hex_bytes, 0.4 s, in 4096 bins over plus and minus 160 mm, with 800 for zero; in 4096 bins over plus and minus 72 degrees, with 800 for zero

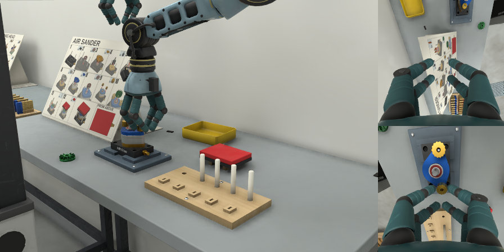R -110 283 930, -1 100 -1, 76 1 65, 20, tips 18 -17 130, 19 19 131, -19 10 127, -19 -9 128. L -194 45 1183, 0 100 0, -78 0 -63, 26, tips 19 21 131, 19 -21 131, -19 -21 131, -19 21 131. Base. Camera 1258, 0 29 96, 100 1 0

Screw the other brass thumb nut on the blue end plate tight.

8488B97FE7FF7EC29ECD58007DC80580080080080086D81F800792820800800800800800800C41800800800800800800800800800800800800800800800
